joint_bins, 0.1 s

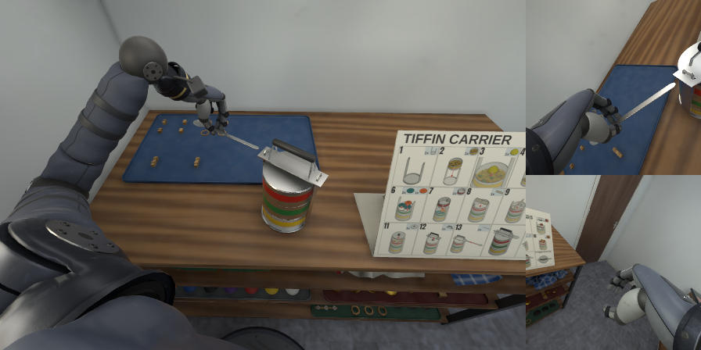R joints -43 48 113 129 86 -101 21, 208 -550 323, 35 -1 -94, 80 -52 30, 26, tips 15 26 124, 24 67 125, 6 67 125, -10 40 66, -21 39 59. L joints 20 60 9 122 65 -95 19, 465 375 191, 1 -3 -100, -99 11 -1, 5, tips 15 -38 124, 24 -57 125, 7 -57 125, -10 -43 56, -22 -42 50. Torso joints 623. Head 30 49. Camera 118 39 542, 57 33 -75, 50 -87 0

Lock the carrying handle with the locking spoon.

128 128 128 128 128 128 128 69 128 128 128 128 128 128 128 128 128 128 128 128 128 128 128 128 128 129 129 129 128 127 0 128 128 128 128 128 128 128 128 128 128 128 128 128 128 128 128 128 128
